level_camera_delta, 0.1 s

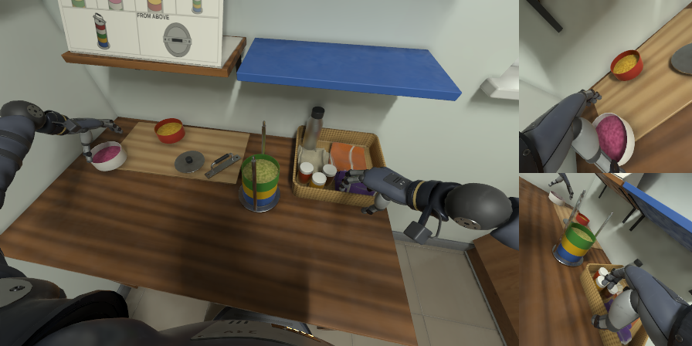R 247 449 270, -14 97 20, -54 -24 80, 59, tips 15 10 125, 24 84 126, 7 84 126, -10 40 66, -21 39 60. L -536 501 512, 1 100 -1, -23 0 -97, 96, tips 15 27 114, 21 -120 115, 4 -122 116, -13 -122 112, -28 -116 94. Base. Head 8 52. Camera 597, 0 79 62, 100 0 0

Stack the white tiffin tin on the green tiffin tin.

R500500500t500500500i500500500m500500500r500500500l500500499 L479508506501492500500t500500501i500501501m500500500r500500500l500498499 B500500500 E501500
